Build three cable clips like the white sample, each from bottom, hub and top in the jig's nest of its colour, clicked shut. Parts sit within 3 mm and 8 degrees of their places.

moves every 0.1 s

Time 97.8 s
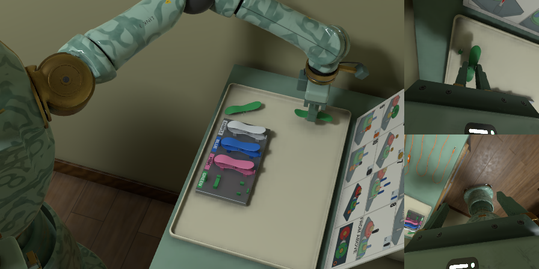C552 R425704335500600500412500453110e354654319 L559759471500600500475500403019e492683486

L475476477500501501500
L462487465e483482511
L455495460500501502500e485485509
L454498458499502502500e488487506
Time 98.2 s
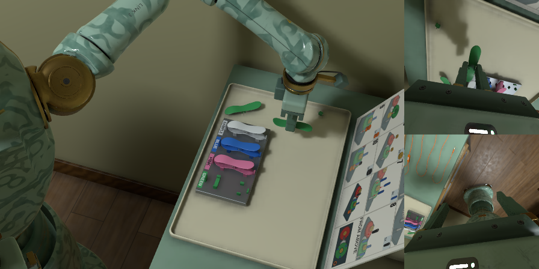C552 R424704335500600500412500453110e354654319 L544754457500600501473500404019e485675491

L454500458499502503500e492488502
L454500458500502503500e496490499
L454500458e499492497
L455500459500501502500e503495495
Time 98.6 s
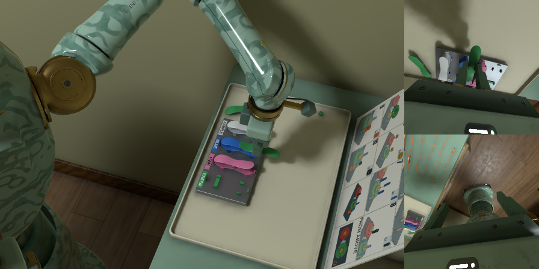C552 R424704335500600500412500453110e354654319 L525754440498600501471500404019e483670491

L457502462499502503500
L462505466499502503500
L472509474
L482511484500501502500
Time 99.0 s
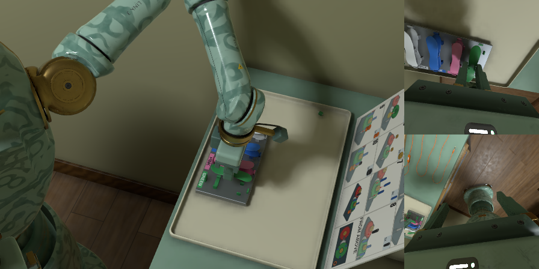C552 R424704335500600500412500453110e354654319 L511757428495600501469499405019e486670488

L491507493
L497502498
hold
hold
L500504500
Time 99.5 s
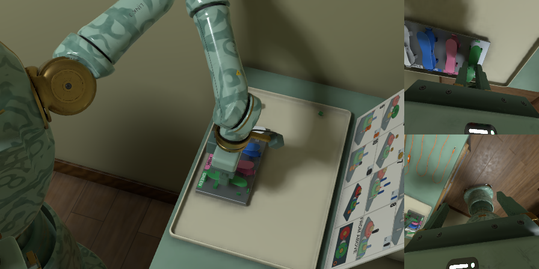C552 R424704335500600500412500453110e354654319 L510758427494600501469499405019e488671487

L500508499
L500510499
L500509500
L500508500
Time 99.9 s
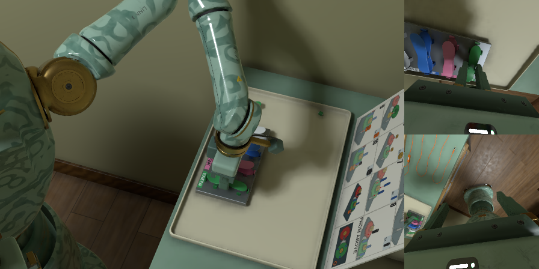C552 R425704335500600500412500453110e354654319 L510762426494600501468499405019e490673485

L500506500
L500503500
hold
hold
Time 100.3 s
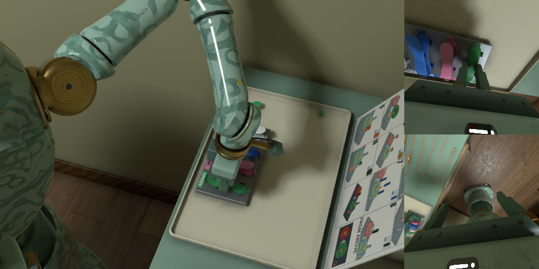C552 R424704335500600500412500453110e354654319 L510764426494600501469499405019e490673485

L499500500500500500510
L499500500500500500509
hold
L500499501
hold
